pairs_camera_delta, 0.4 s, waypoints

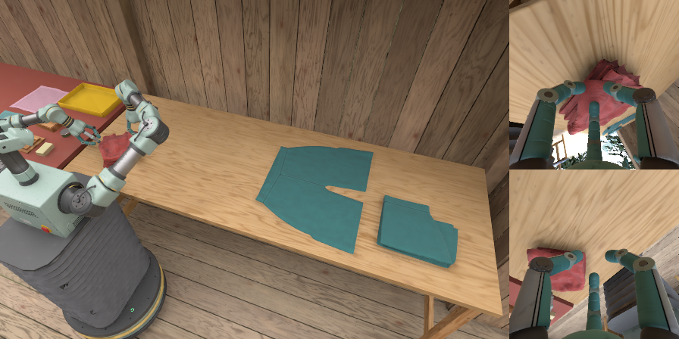R -541 -178 1548, 3 68 73, -20 72 -66, 40, tips 0 -28 147, 24 14 147, -24 14 147. L -861 -160 1741, 55 51 67, 11 -83 54, 31, tips 0 25 147, 20 -11 147, -20 -11 147. Base. Camera 1226, -3 -67 -74

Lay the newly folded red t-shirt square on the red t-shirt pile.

R: position x=+0 y=+0 z=+0 rotation rx=+0.0 ry=+0.0 rz=-0.1 grip=+1 thumb thumb_x=+0 thumb_y=+0 thumb_z=+0 index index_x=+0 index_y=+0 index_z=+0 middle middle_x=+0 middle_y=+0 middle_z=+0 | L: position x=+0 y=+15 z=+16 rotation rx=+9.3 ry=+8.0 rz=-3.5 grip=+8 thumb thumb_x=+0 thumb_y=+4 thumb_z=+0 index index_x=+4 index_y=-3 index_z=+0 middle middle_x=-4 middle_y=-3 middle_z=+0 | base forward=+0 left=+0 turn_left=+0.0
